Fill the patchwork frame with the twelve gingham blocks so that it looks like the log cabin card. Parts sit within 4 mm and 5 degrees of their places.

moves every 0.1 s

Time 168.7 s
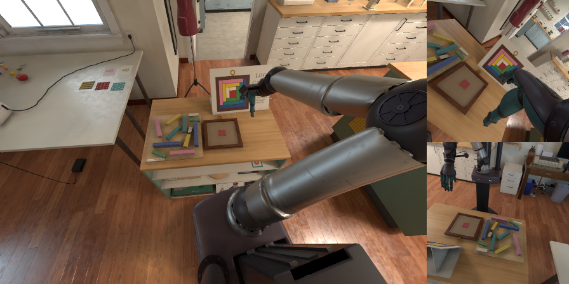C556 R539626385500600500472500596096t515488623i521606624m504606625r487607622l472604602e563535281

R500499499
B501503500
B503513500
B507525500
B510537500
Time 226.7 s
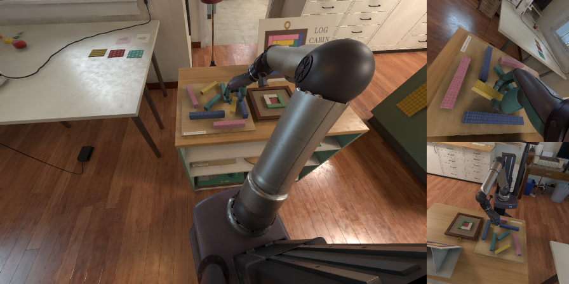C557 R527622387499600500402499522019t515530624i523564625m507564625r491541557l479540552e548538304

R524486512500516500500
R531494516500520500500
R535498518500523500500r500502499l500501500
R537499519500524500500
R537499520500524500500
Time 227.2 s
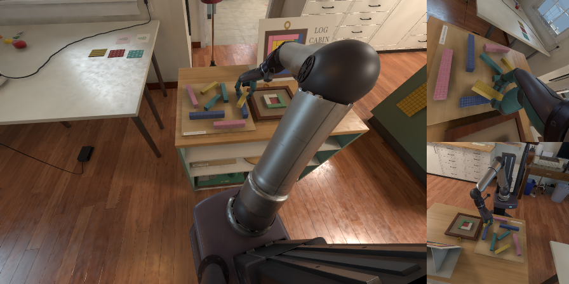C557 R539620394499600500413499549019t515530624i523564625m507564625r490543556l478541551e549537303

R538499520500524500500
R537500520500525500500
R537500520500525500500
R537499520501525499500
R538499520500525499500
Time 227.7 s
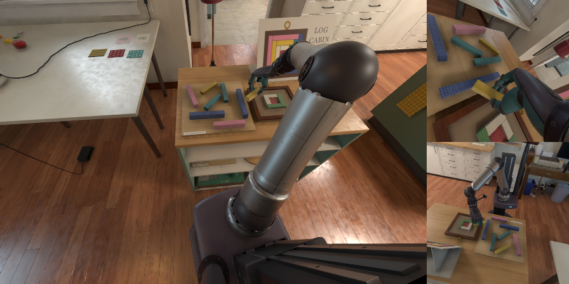C557 R555620402499600500435500576019t515530624i523564625m507564625r490543556l478541551e550539304

R537499519500524499500
R537499520500524500500
R537499520501525500500
R537499520501525500500
R537500519500525499500
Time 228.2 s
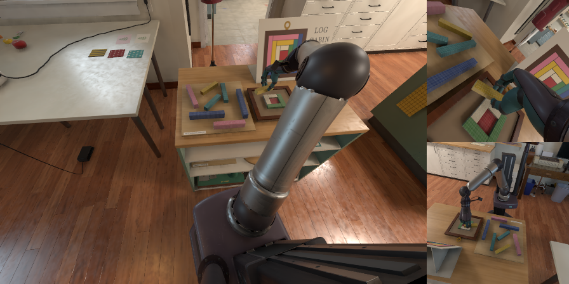C557 R570620410499600500464500593019t515530624i523564625m507564625r490543556l478541551e551540308

R535504518500523499500
R532511517500521499500
R526517514501517500500
R519518510501513500500
R513514505
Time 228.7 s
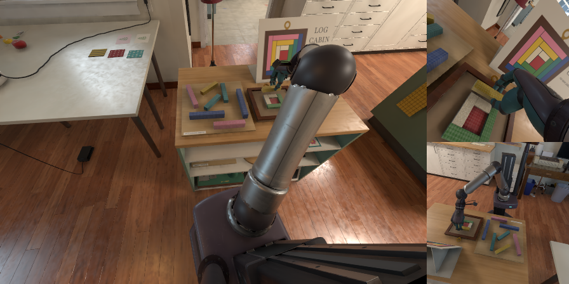C557 R581625416499600500489500599019t515530624i523564625m507564625r490543556l478541551e551544314

R506508502500504499500
R502503500500502499500
hold
R500499499
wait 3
R500503500
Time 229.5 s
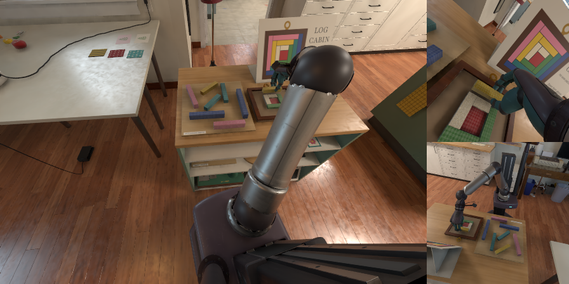C557 R582627417500600500492500600019t515530624i523564625m507564625r490543556l478541551e551545315

R500506500
R500508500
R500508499500501500500
R500506498
R500504497
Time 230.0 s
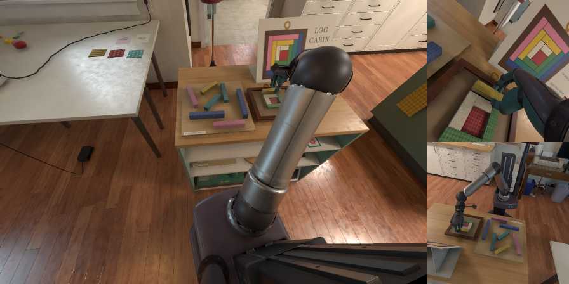C557 R582630417500600500492500600019t515530624i523564625m507564625r490543556l478541551e552545316

R500502496
R500501496t500508498i500495499m499496499
Rt500503500i500498500m500499500
Rt500499500i500501500m500501500
R500499498t500497500i500503500m500503500
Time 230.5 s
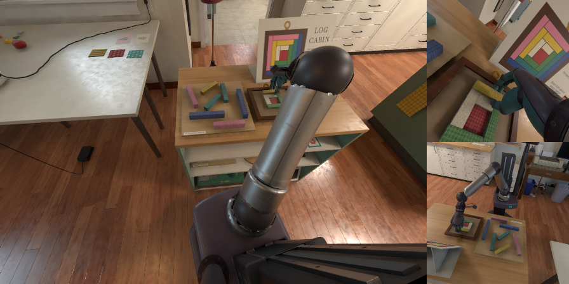C557 R582630416500600500492500600021t515529624i524564626m507565625r490543556l478541551e552545315

Rt500496500i500504500m500504500
hold
Ri500503500m500502500r500498503l500499502
Rm500501500r500497504l501498505
Rt501499500m500501500r500498506
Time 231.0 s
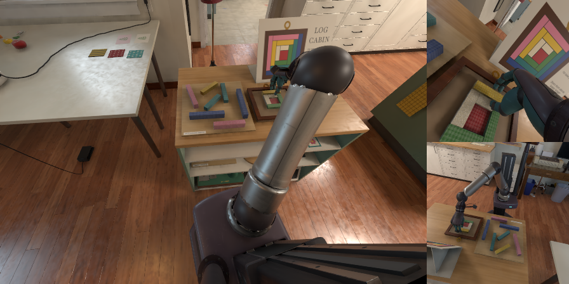C557 R582630416500600500492500600029t514525624i524569626m506569625r490541559l478540553e552545315

R500497499l500499503
R500492499r500500502l500500502
R498483499t500498500i500501500m500501500r500500502l500500502
R496473500500499500500r500500502
R488470501500497500500r500500502l500500502
